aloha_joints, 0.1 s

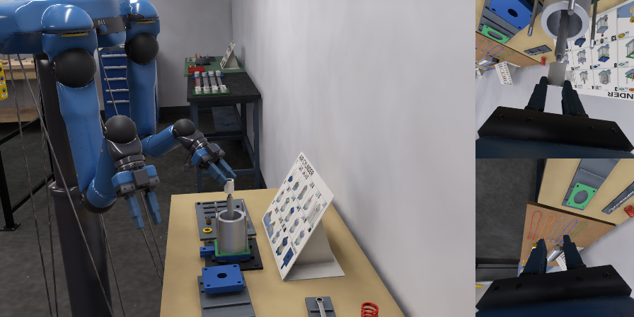R joints 39 4 140 -1 -114 0, 382 -468 336, 39 -34 -86, 64 76 -1, 32. L joints -38 -14 132 -11 -64 12, 440 -13 271, 74 -35 -58, 43 90 0, 30. Torso joints 845. Base. Camera 870 -1439 843, -25 91 -32, 97 26 -3
[-0.656, -0.249, 2.295, -0.194, -1.109, 0.208, 0.32, 0.689, 0.076, 2.449, -0.013, -1.982, 0.001, 0.34, 0.845, 0.000, 0.000, 0.000]

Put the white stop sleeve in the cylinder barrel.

[-0.656, -0.256, 2.284, -0.196, -1.091, 0.212, 0.28, 0.689, 0.076, 2.449, -0.013, -1.983, 0.001, 0.34, 0.845, 0.000, 0.000, 0.000]
